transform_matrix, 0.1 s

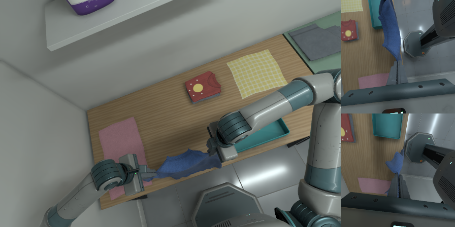R 390 -19 428, 0 26 -97, -100 1 1, 4. L 391 234 427, 0 -26 -97, -100 1 0, 2. Base. Camera 261 29 1207, 41 6 -91, -30 -93 -20
right matrix: -0.011 -1.000 -0.003 0.390 -0.967 0.010 0.255 -0.019 -0.255 0.006 -0.967 0.428; gripper: 0.004
left matrix: -0.008 -1.000 0.001 0.391 -0.967 0.008 -0.256 0.234 0.256 -0.003 -0.967 0.427; gripper: 0.002
base: 0.000 0.000 0.000

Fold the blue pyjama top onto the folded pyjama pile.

right matrix: -0.010 -1.000 -0.004 0.390 -0.967 0.009 0.255 -0.019 -0.255 0.007 -0.967 0.428; gripper: 0.006
left matrix: -0.007 -1.000 0.002 0.391 -0.967 0.007 -0.256 0.234 0.256 -0.004 -0.967 0.427; gripper: 0.000
